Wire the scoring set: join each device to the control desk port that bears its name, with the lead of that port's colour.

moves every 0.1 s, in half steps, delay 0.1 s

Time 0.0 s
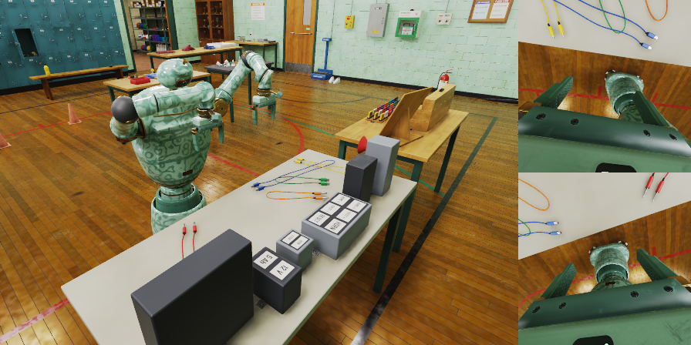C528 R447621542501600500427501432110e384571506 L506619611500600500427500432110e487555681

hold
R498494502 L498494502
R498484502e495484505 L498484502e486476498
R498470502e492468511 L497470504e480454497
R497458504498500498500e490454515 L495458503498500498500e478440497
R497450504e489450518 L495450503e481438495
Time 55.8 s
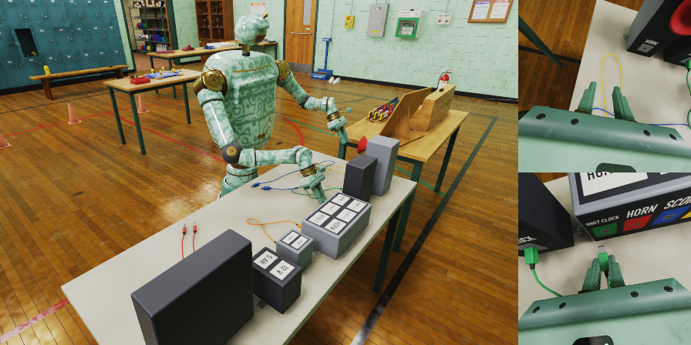C528 R566677519542582463434500425015e470628539 L613652619543582462434500425030e570620708

R499496494
R498492488
R501490480502500502500
R504490476
R510492477
R515496482
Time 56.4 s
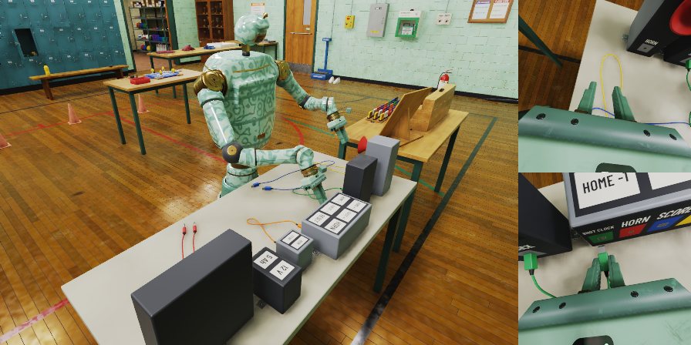C528 R566676515542583463434500425015e471627538 L613652619543582462434500425030e570620708

R514498488e517486495
R511498492
R507498495500500500500
R505500497
hold
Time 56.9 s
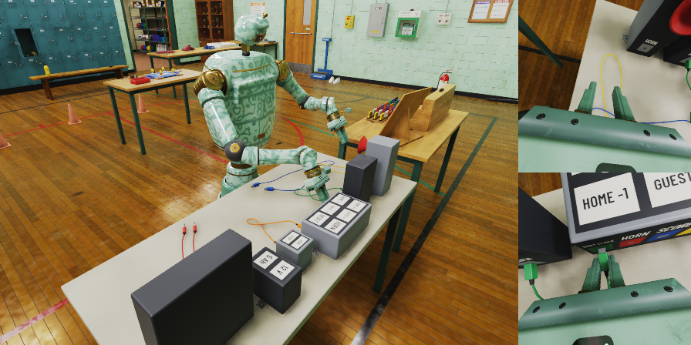C528 R569675512541584463434500425015e474624537 L612652619543582462434500425030e570620708

hold
hold
R505500497
R507500493
R512500488
R517500484
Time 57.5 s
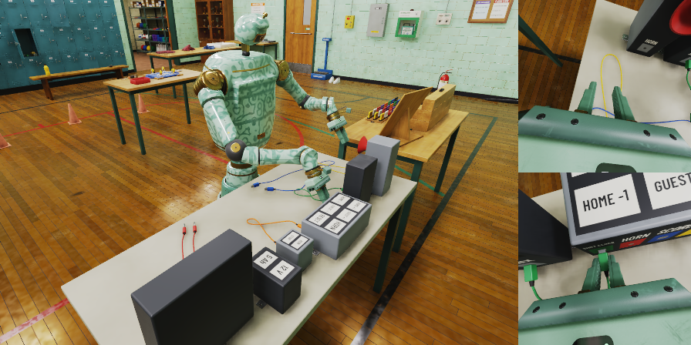C528 R569675512541583463434500425015e475624537 L612652619543582462434500425030e570620708

R519502483
R517502484
hold
L505502497
hold
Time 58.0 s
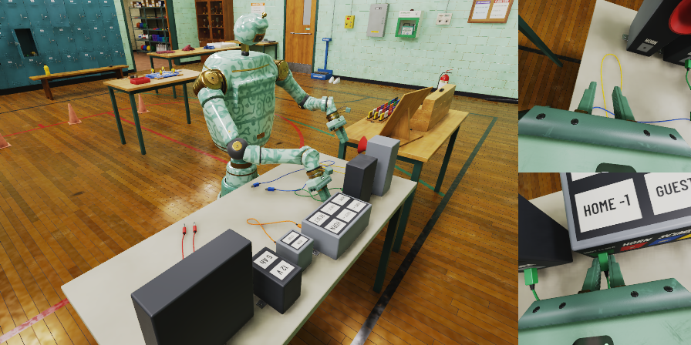C528 R570675511540584464433500425015e477623537 L612652620543582462434500425030e570620708

hold
hold
R507500495
R500498502
R497498504
hold
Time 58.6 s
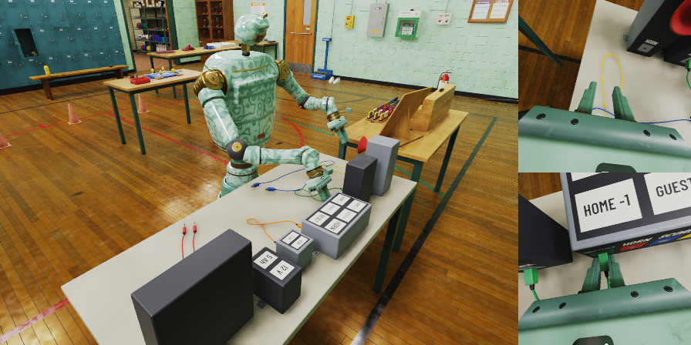C528 R570675511541584463433500425015e476624537 L613652619543582462434500425030e570620708

R499498504
hold
hold
R497498504500500500510 L485502492502510500500
R497496506 L467506480504524503500
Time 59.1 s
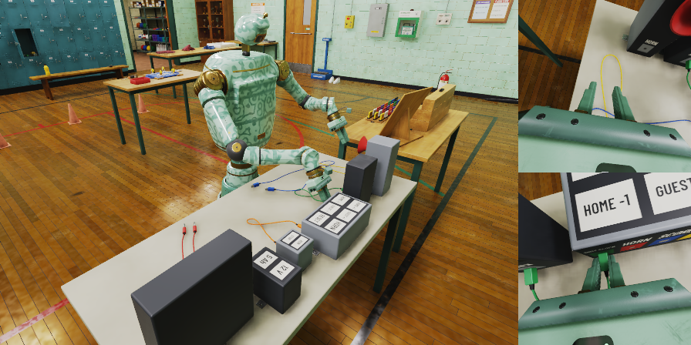C528 R570675511541583463433500425015e476624537 L613652619543582462433500426030e570620708

R495490507 L439512462507542505500
R493484505 L417518446511560508500
R483472503 L403522438515570506500
R471464503500500500505 L395522435517576507500e517518442
R446462493 L393522436517578505500e514524427
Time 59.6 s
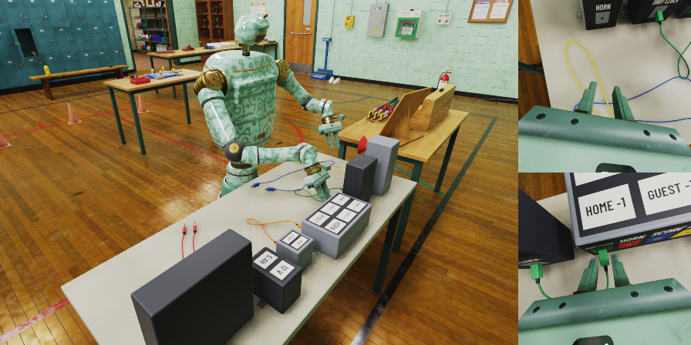C528 R568671512541583463433500425030e474624537 L594657607518588456407502464030e573621702

R423466477 L393522436518578503500
R400472466e403496460 L393522436516576499500
R389476458e389486458 L393522436517576497500
R384476455500500500500e385478461 L394522440517576495500
R384476455 L394522440517576493500
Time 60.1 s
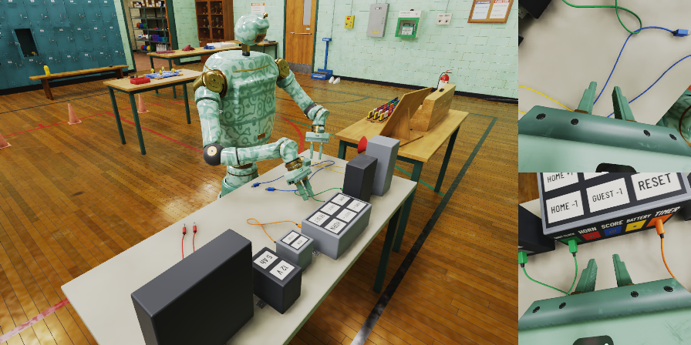C528 R545663505542583463434500425030e453624528 L566663590490594469405501533030e576626680

R384476455500500498500 L394520440516576490500
R384478455 L396518441512574488500e466506383
R382478455 L396514443510574485500e456502385
R384476455 L395510445509574483500e449494387
R388476456 L398510443507576483500e441488391
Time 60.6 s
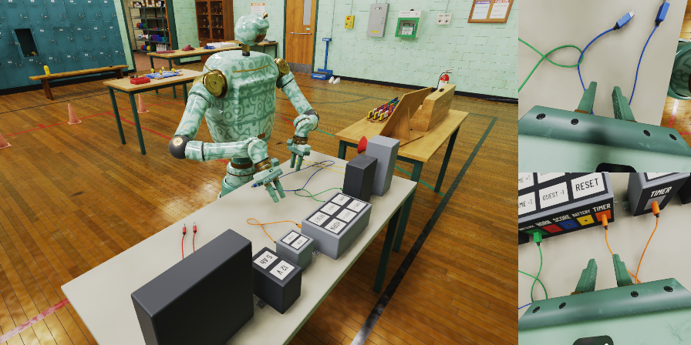C528 R515657494543582462434500425030e422613521 L539669574486599491448501585030e569628650

R395478461500502500500 L399516445505574483500e429488401
R422482471 L403526446503572482500e421488414
R450488482498500500500 L409532451501566484500e418488428
R477494490 L431528463500550488500
R492498497500500500500 L457518475499532494500
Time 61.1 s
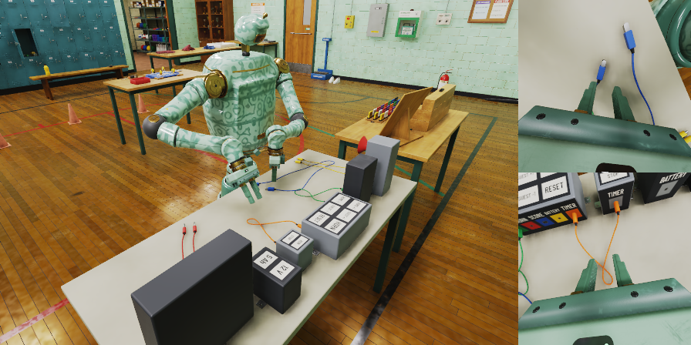C528 R495652486543582462434500425030e402591520 L514675560498600501510499599030e550625625

L482508487498514498500
L494502497498504500500
hold
hold
hold
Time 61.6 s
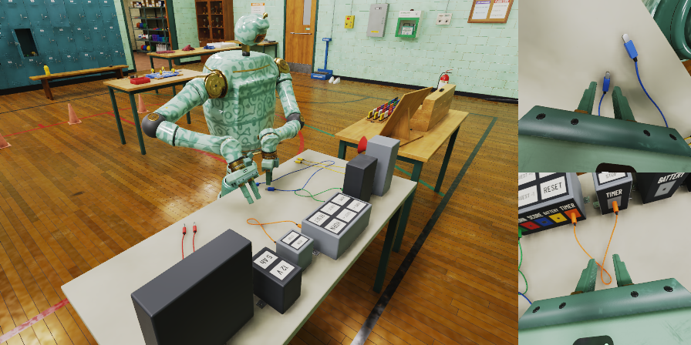C528 R494652486543582462434500425030e402590520 L510677558500600500520500598030e545623620

L489514504500492500488
L481528507500486500500
L478540509500486500500
L481542507498488502500
L489536504
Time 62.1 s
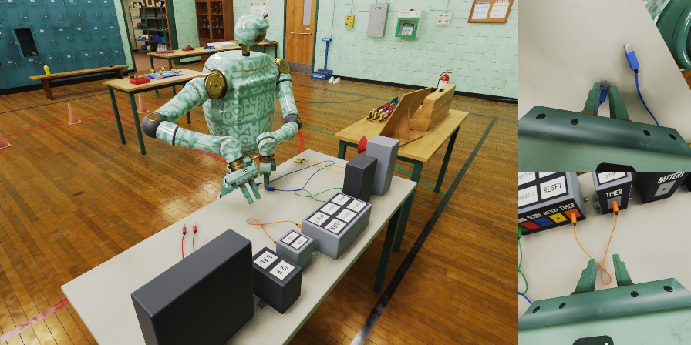C528 R494652486543582462434500425030e402590520 L506683560500600501512499599018e542625621

L496526501500498500500
L500514500
hold
hold
L500498502500500500482
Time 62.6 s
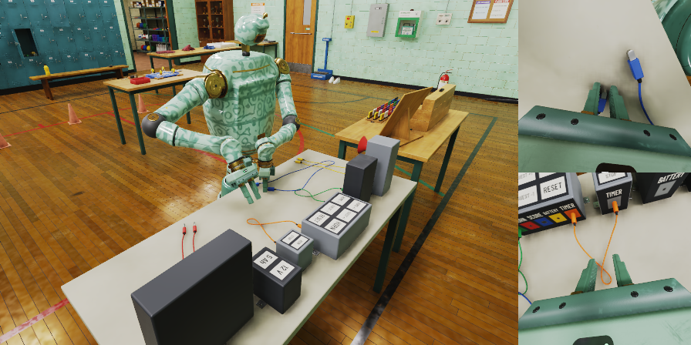C528 R494652486543582462434500425030e402590520 L505688560500600500510500599018e540626622

hold
hold
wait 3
L500492500
L502482500
L506464501500494500500
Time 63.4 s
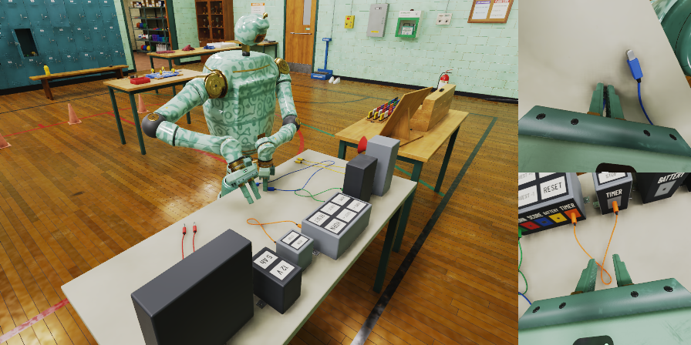C528 R494652486543582462434500425030e402590520 L505687560500600500510500599007e540626622

L510450500504486501500
L523442498512466502500
L535440498518448503500
L545446497520436503500
R501500504 L551460496521430505500
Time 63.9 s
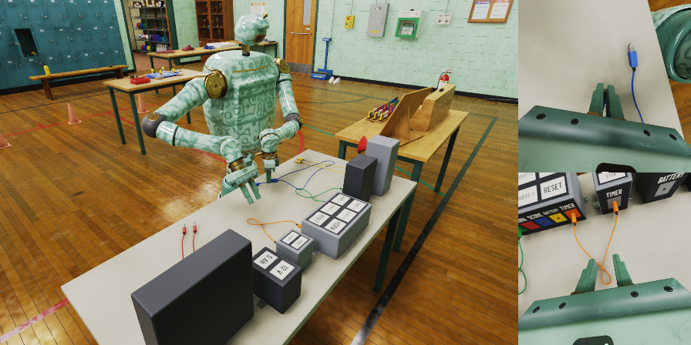C528 R494652486543582462434500425030e402590520 L510675559498600507487493599007e543623620

R510500516503500496500 L554478494523426510500
R523500534507500493500 L556490495520426513500
R544500564514500488500 L555498497518426515500
R564500591521500483500 L555498499516426517500
R574500607524500479500 L555500499513426520500
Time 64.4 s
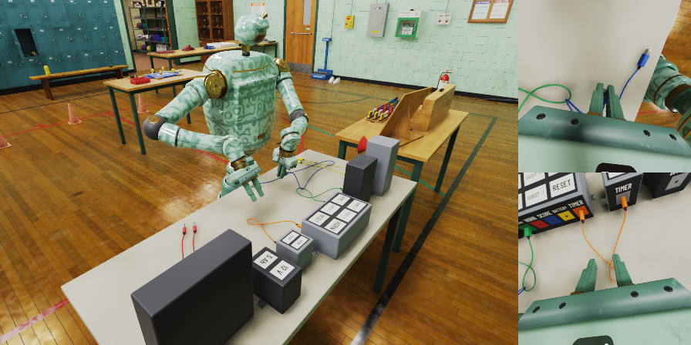C528 R499652493547582466434507425030e403594520 L524669558480596519432472568007e550618618

R579500612524500478500 L557498497511426522500e535512534
R579500614526500478500 L557498499506426523500e534518542
R581500614526500478500 L557498499504426523500e536522552
R579500614524500478500 L557494501500426522500e535526560
R579502614524500478500 L557490501498426524500
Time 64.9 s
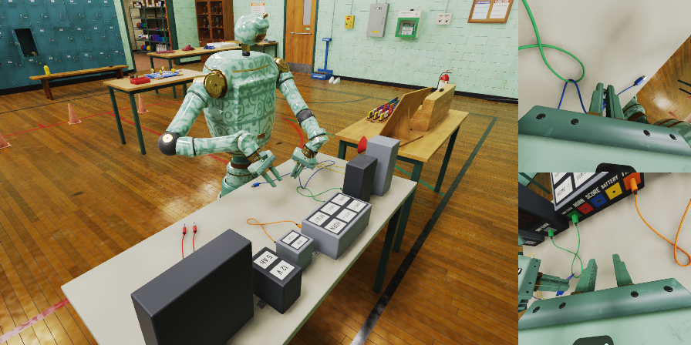C528 R519653521562577484438536430030e413613525 L539669557453588504412453509007e560621627

R577502614526500478500 L556486503494426525500
R577500612526500478500 L556484503492428523500
R574500607524498478500 L554482505491430521500
R567500600522500479500 L550484504489434518500
R549500575515500484500 L538488504490450515500
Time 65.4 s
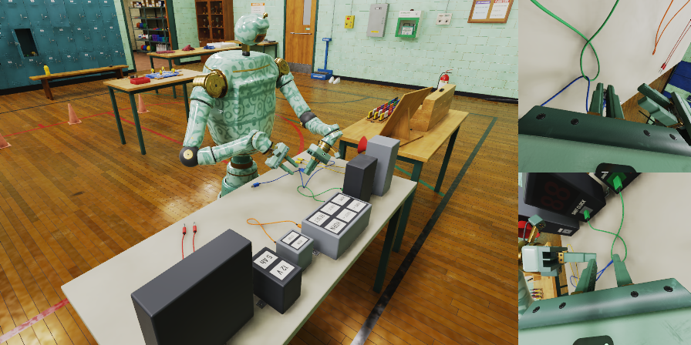C528 R540654550576565500447562441030e428632540 L554665558446577465435436459007e565629646

R533500550510500489500 L526492502492466509500e482522534
R515500523505500495500 L512496500497484504500
R505500507
L498500500500500500500
hold
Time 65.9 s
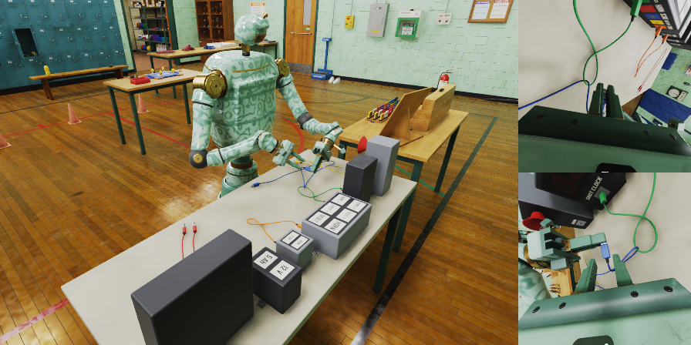C528 R548654562581558505453570447030e433638549 L560664558453571447453430447007e563634654

hold
hold
R508508499
R520518499
R530524501
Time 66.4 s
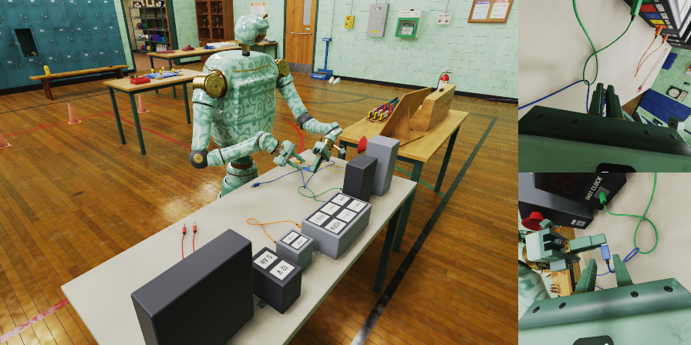C528 R549655561581558505453570447030e434638549 L560664558453571447453429447007e563634654

R532526501
R528522500e525502498
R520514501e517500497
Re508500499
hold
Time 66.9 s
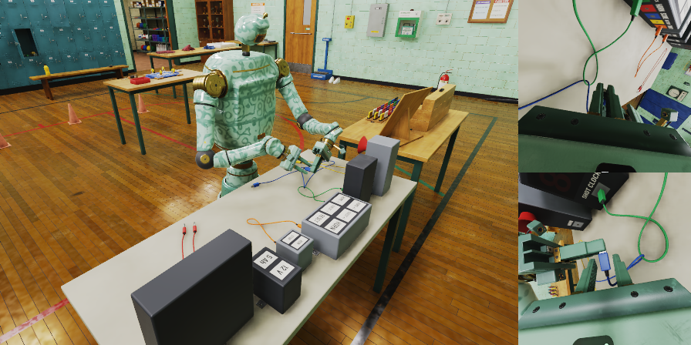C528 R556661562581558505453570447030e440639550 L560664558453571447453429447007e563634654

R500500500
R500500500500500500470
hold
hold
hold
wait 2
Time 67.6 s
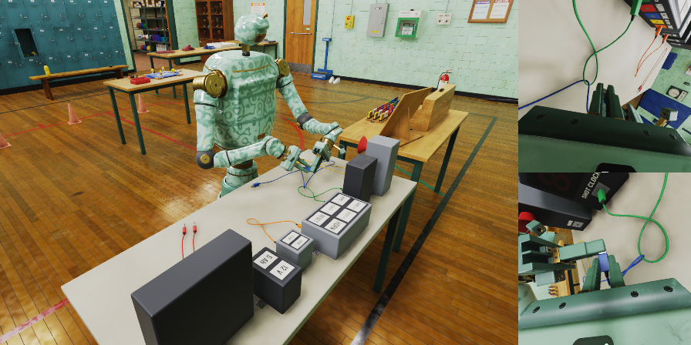C528 R556661562581558505453570447015e441639550 L560664558453571447453429447007e563634654

L500500500500500500517
hold
L500498500
hold
L504494503
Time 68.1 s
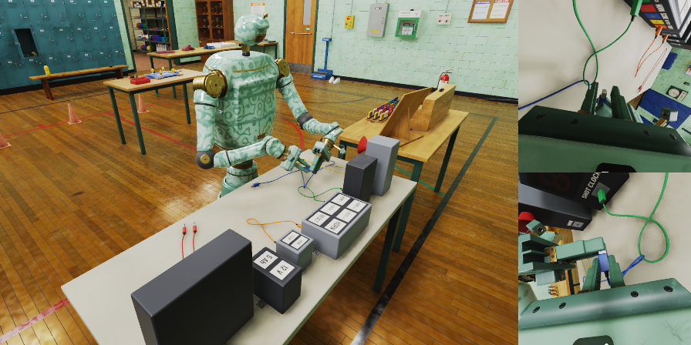C528 R556661562581558505453570447015e441639550 L560664558453571447453429447024e563634654

L509488508
L519480517500498498500
L534470528501498496500
R497500491498500502500 L551468547504494486506
R496504475493500507500 L566474569508490475500
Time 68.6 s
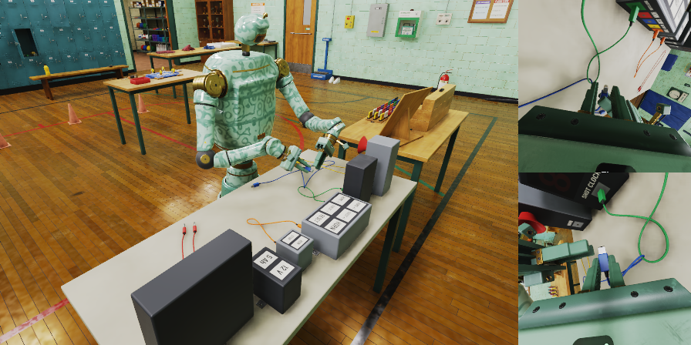C528 R556661561581558505453570447015e441639550 L565659563455572447452431446024e566632657

R490508448486500514500 L575482587510486465500e530488578
R483514414474498522500 L582488596511482459500e523488585
R477520389467498529500 L585494603512482453500e518484588
R476522375462500532500 L586494605512484451500e514480591
R474522370462500534500 L586494605512486451500e506476590
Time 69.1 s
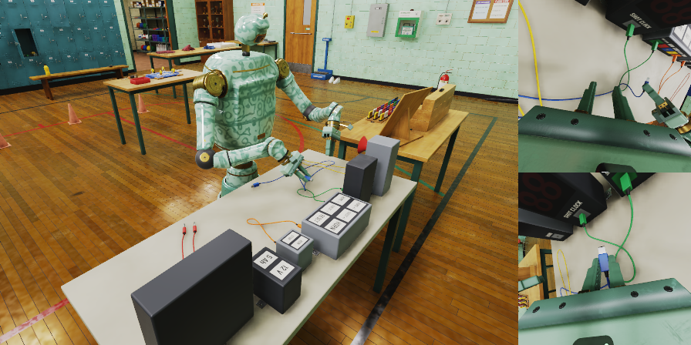C528 R552664542570571493443549435015e442634540 L586655586491586451440456433030e573629677

R473520366462500536500 L588494607512488449500e500474591
R476522371462500534500 L586494605510492449500e493472592
R481526381465500531500 L583494602510494449500e488470589
R492530401472500524500 L569494586509494457500
R504532428481500515500 L549494561507496471500
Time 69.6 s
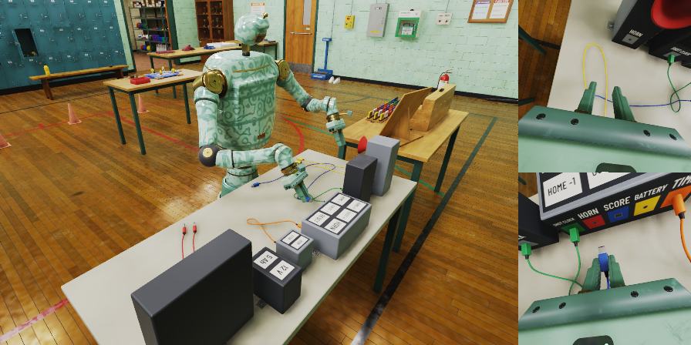C528 R547671509547582467434508425015e448626530 L608653613533585460433491426030e573622701

R511532457491500507500 L529496533505498483500
R514526478 L514498514
R509516491
hold
L498500500
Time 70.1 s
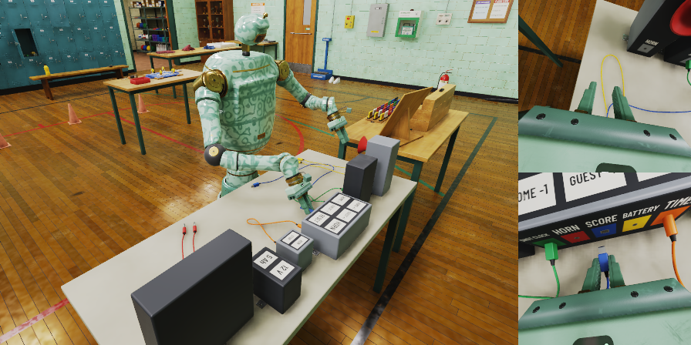C528 R549677500543582462434500425015e454625529 L613652619543582462434500425030e572618709

hold
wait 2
R499496494
R500492488502500502500
R503490480
R506488477502500502500
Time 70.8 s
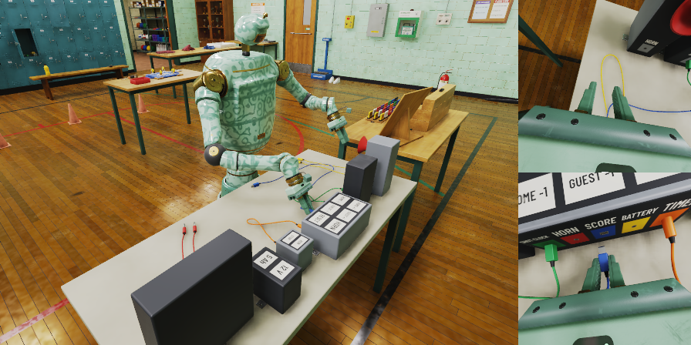C528 R549676499542583463434500425015e454625529 L613652619543582462434500425030e572618709

R512492478502500502500
R515496482
R514500486
R510498489
R507498495
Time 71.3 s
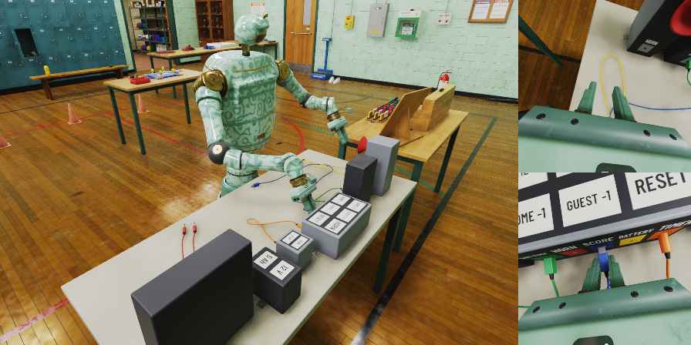C528 R552675494541584464434500425015e459622528 L613652619543582462434500425030e572618709

hold
hold
R507498495
R511498492
R514500490
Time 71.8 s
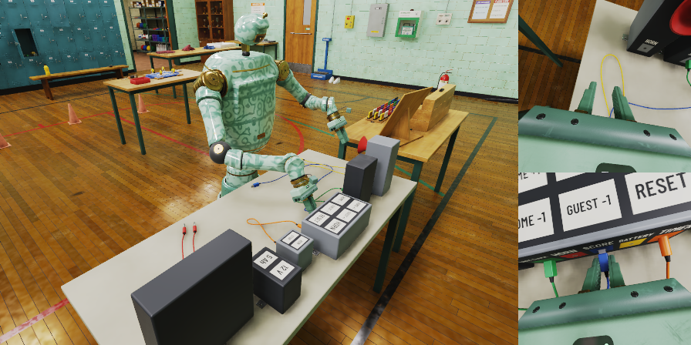C528 R553675493541584464434500425015e460622528 L613652619543582462434500425030e572618709

R516500486
R519500485
R519500485
hold
R514500490498500498500
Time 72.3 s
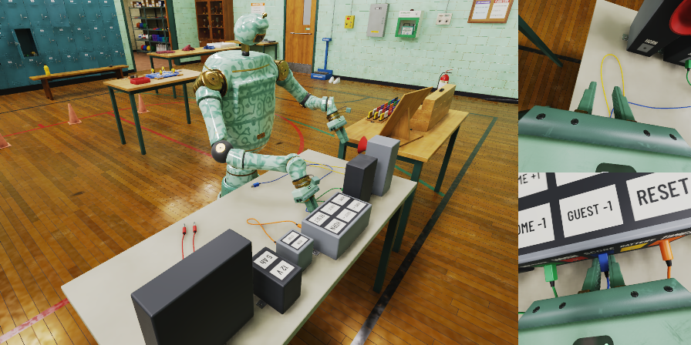C528 R554675492540584464434500425015e462621528 L612652620543582462434500425030e572618709

hold
hold
R507500497
R499498504
R497498506
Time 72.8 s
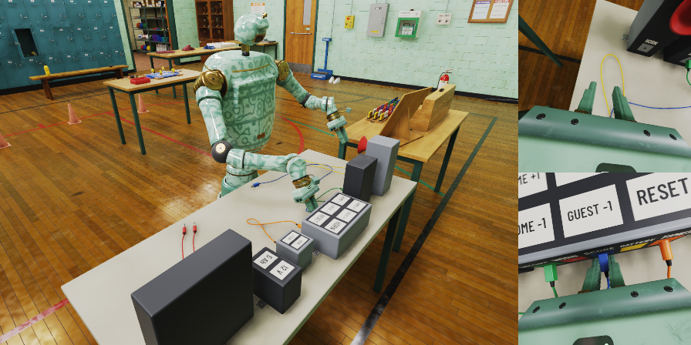C528 R554675492540584464433500425015e462622528 L613652619543582462434500425030e572618709

hold
hold
R499498504500500500510 L484502501502512502500
R499496506 L465508501505526505500
R495490505 L439514502513548508500
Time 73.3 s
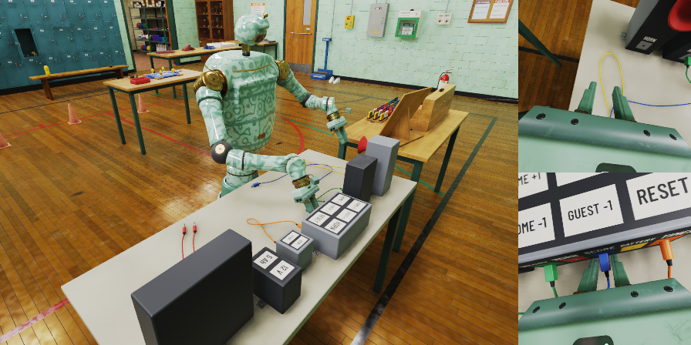C528 R554675492541584463433500426025e461622528 L611653619540583461430500429030e572618709

R491482505 L415520502518566511500
R480470509 L402522504523576510500
R463458514500500500505 L396524504523580508500
R435452516500500498500e427490478 L394524505525582506500e513502482
R407452513 L394524507526582502500
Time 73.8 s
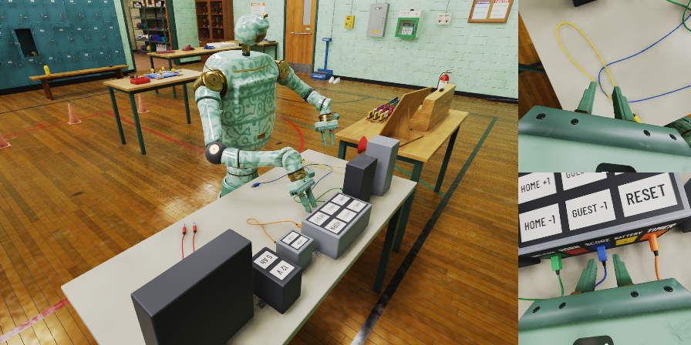C528 R548668495541583463433500425030e456622526 L588658620508592462402501482030e576611713

R384456514 L394522507527582498500
R374456514498500498500 L395524507525580494500
R374456514 L395524509524580490500
R382460513 L397524510523580485500e492546436
R409468512500500500500 L399522510521578483500e484548433
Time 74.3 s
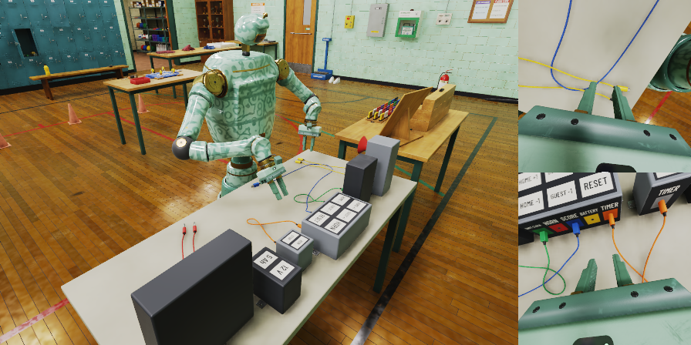C528 R518656499543582462433500425030e426614521 L561665622492599485415501552030e577617702

R440478507 L407522509519574483500e482544434
R469490503 L430516507512556486500e484532447
L455510505508536491500e488522464
L477504502505518497500
hold
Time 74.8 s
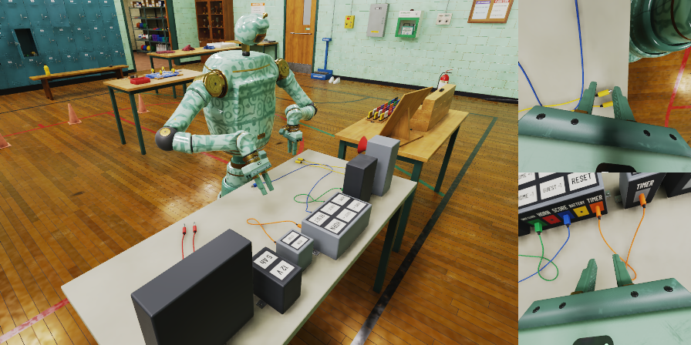C528 R507652500543582462434500425030e412604520 L542669624500600499452501587030e574627688

hold
hold
B500498500
B500493500
B500485500
B500476500
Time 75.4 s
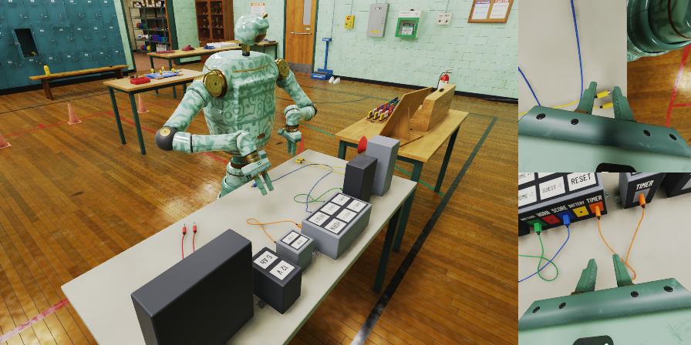C528 R507652500543582462434500425030e411604519 L541669623500600500452500588030e573627686

B500468500
B500461501
L498500500 B500456501
B500451500
B500448500
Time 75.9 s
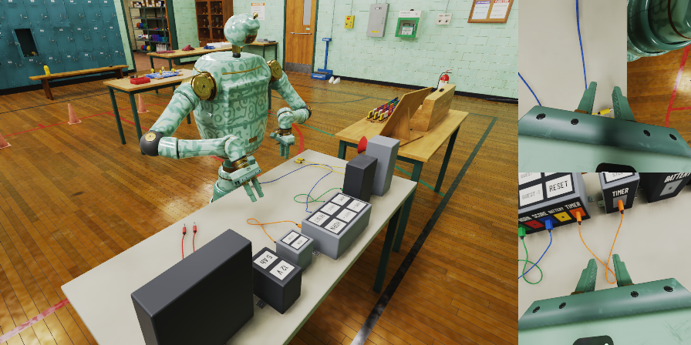C528 R496652487543582462434500425030e400604506 L530669610500600500452500588030e561627673

B500445500
B500445501
B500445501
B500447501
B499450500
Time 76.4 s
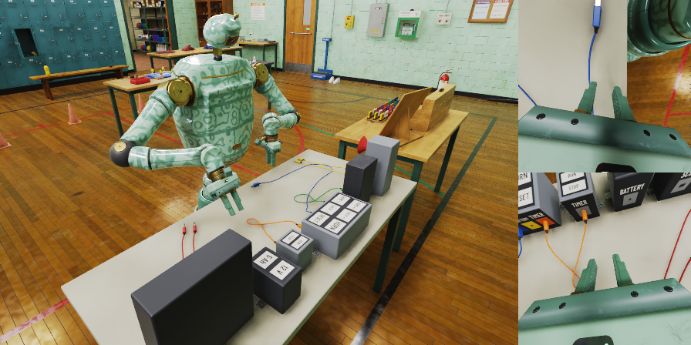C528 R477652465543582462434500425030e381604485 L511669589500600500452500588030e542627652

B499455500
B500460500
B500467500
B500475500
B500483500
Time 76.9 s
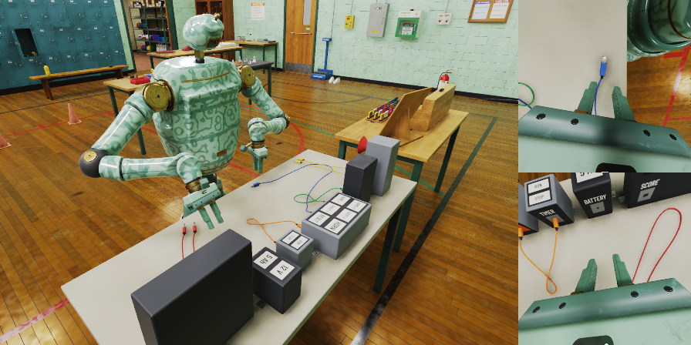C528 R462652448543582462434500425030e366604468 L496669572500600500452500588030e527627636

B500491500
hold
hold
hold
hold
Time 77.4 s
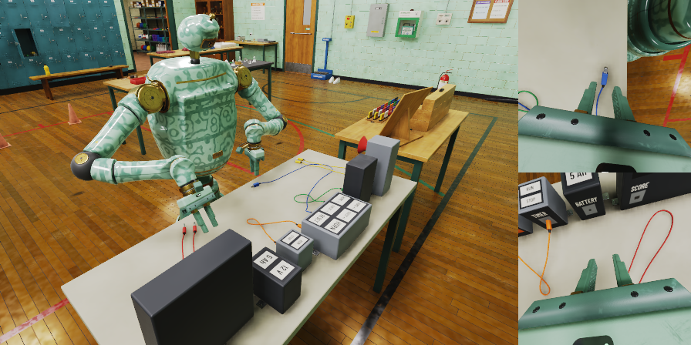C528 R459652445543582462434500425030e363604465 L493669569500600500452500588030e524627632

L498502500500500500488
L494514497500498500500
L491528494500494500500
L485546490500490500500
L480556487500488500500
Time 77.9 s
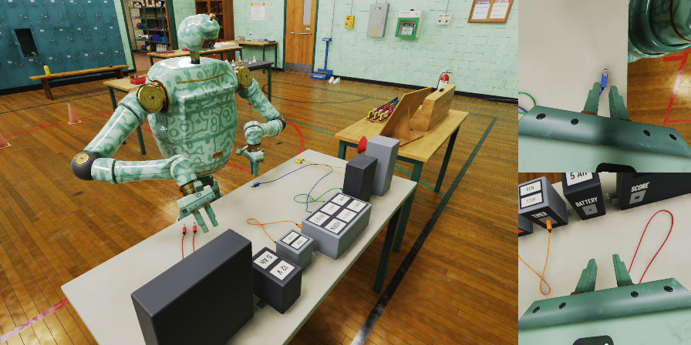C528 R459652445543582462434500425030e363604465 L492672569500600500450500587018e522628632

L483556491500490500500
L489548494
L496536497
L498524500
L500510500
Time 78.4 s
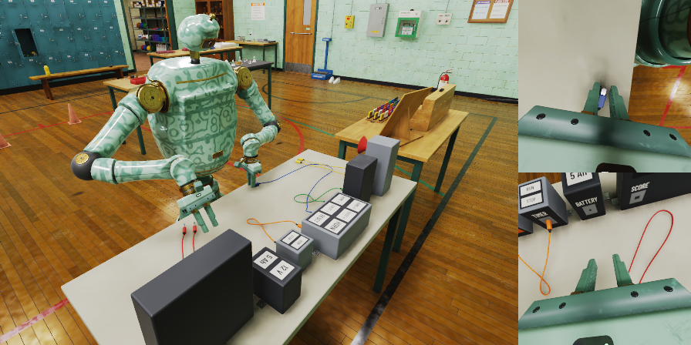C528 R459652445543582462434500425030e363604465 L488685567500600501445499583018e516633632

hold
hold
L500500500500500500482
hold
hold
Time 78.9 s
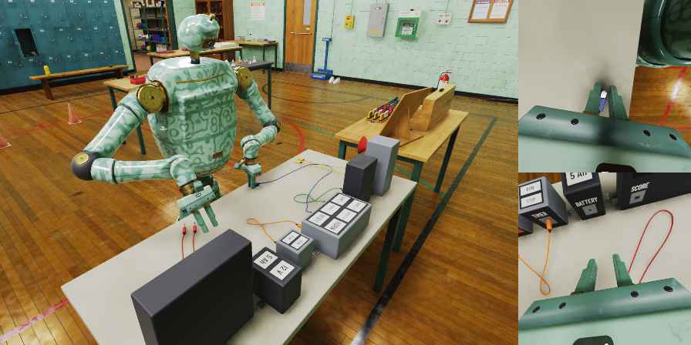C528 R459652445543582462434500425030e363604465 L488687567500600500445500584007e516633633

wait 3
L500492500
L500482500498498500500
L503466494500494500500
L506454487504488503500
L512444465511472510500
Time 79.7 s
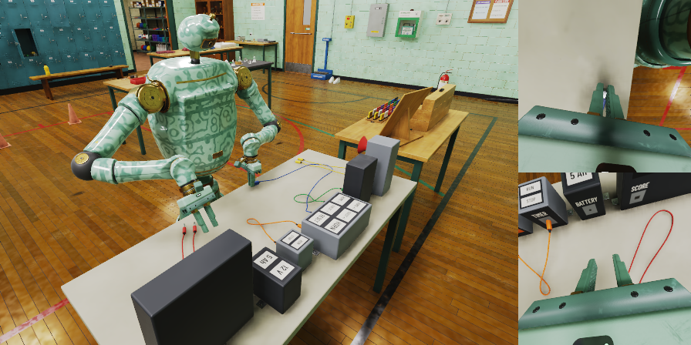C528 R459652445543582462434500425030e363604465 L489683566500600500443500582007e516633632

R502500502 L519442444514456516500
R510500514505500497500 L524448425517442521500
R521500532509500491500 L527460417519434523500e532476414
R539500559517500484500 L528476415516430527500e515484432
R555502584522500479500 L528488413509430530500e500494447
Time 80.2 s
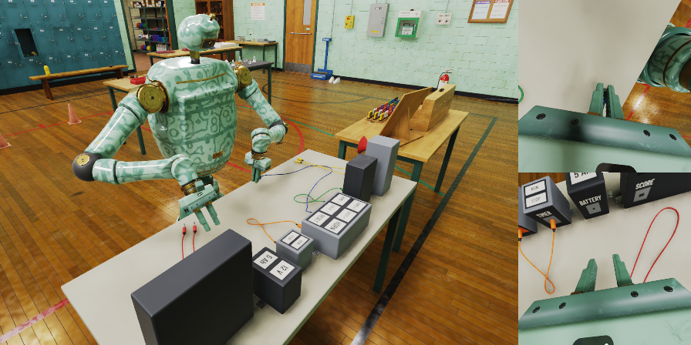C528 R461652448545582465434504425030e364605465 L494670551484598510416481551007e524629613

R567502602526500476500 L530496416505430529500e492500460
R570502606530500475500 L530498416503430531500e487504468
R572502609531500473500 L530496416499430530500e482508475
R573502611531500473500 L530494416495430530500
R573502611531500473500 L529490418491428529500
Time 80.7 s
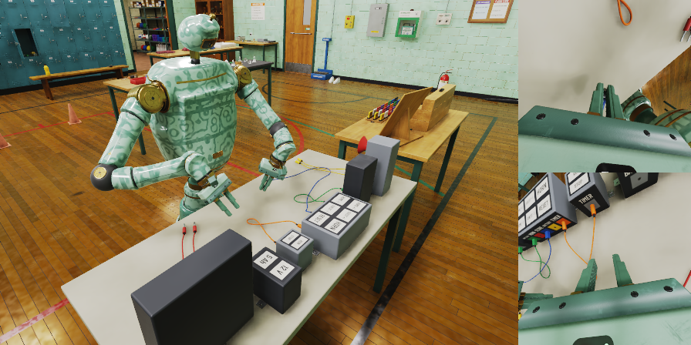C528 R478653473562577484438535430030e372619472 L502669528455589496411455492007e523628601

R572502609530500475500 L529486420487428528500
R568502604528500474500 L529484424484432526500
R563502597526500476500 L528484429482436521500
R547500572519500481500 L521488447485452516500e467522503
R529502547512500488500 L515492468491468509500e473516502
